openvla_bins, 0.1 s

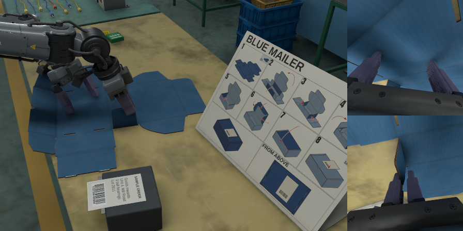R -122 -22 977, 33 70 63, -24 -58 78, 14. L -279 -44 1084, 40 85 34, 53 -51 68, 94. Base. Camera 1489, 0 -80 -60

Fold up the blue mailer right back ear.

128 128 128 128 128 128 0 128 128 128 128 128 128 255 128 128 128
